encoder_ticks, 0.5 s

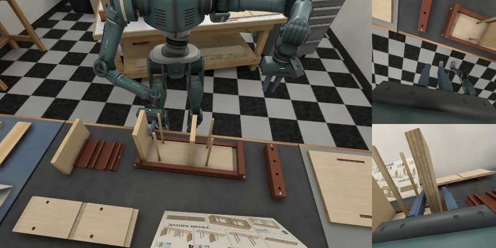R joints 25 30 -68 95 -59 -71 102, 537 -161 136, 98 -19 1, -19 -98 0, 40. L joints 104 56 -97 88 -82 95 -156, 500 330 321, 0 0 -100, -14 -99 0, 20. Torso joints 481. Base. Camera 1006 -34 803, -60 6 -80, 9 100 1
2334,2386,1272,3130,1374,1238,3205,40,3235,2680,940,3051,1113,3126,278,20,481,0,0,2048

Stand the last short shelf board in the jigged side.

2261,2479,1272,3329,1438,1170,3127,40,3236,2679,941,3050,1113,3127,278,20,480,0,0,2048
